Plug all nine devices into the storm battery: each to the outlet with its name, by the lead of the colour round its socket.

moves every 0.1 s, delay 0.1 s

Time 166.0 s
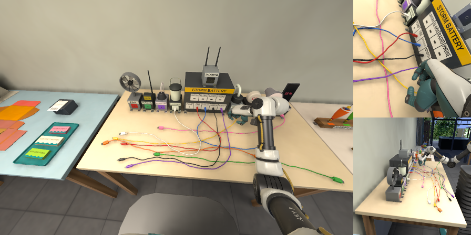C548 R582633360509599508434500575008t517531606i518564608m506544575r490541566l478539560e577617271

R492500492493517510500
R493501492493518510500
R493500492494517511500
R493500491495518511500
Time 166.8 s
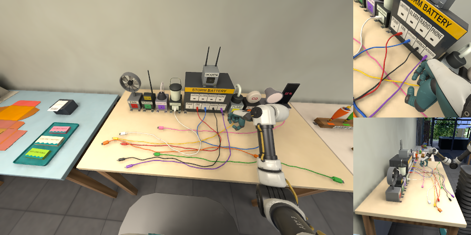C548 R575634354480598495475500597008t517531606i518564608m506544575r490541566l478539560e578621263

R490502488498518512500
R490502487499518513500
R489503486500518513500
R487503484501517513500
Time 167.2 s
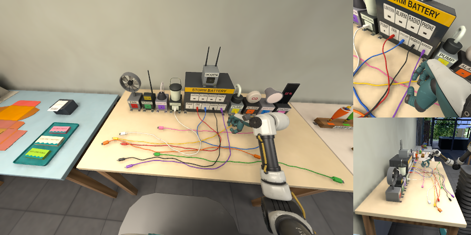C548 R571635349463593500499500600008t517531606i518564608m506544575r490541566l478539560e580624255

R488502486501514510500
R492500491
hold
hold
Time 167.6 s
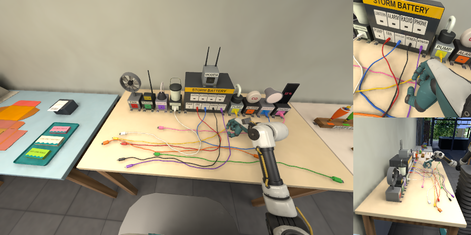C547 R568636346453588507514499599008t517531606i518564608m506544575r490541566l478539560e580627245

hold
hold
hold
B500502500
B499506500
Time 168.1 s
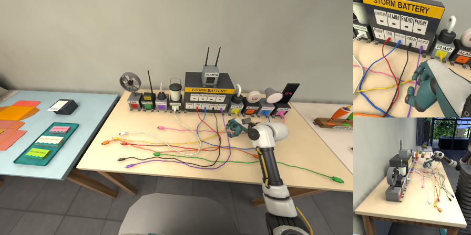C548 R568636346453588507514500599008t517531606i518564608m506544575r490541566l478539560e580627245

B498513500
B498520501
B497527501
B496534501
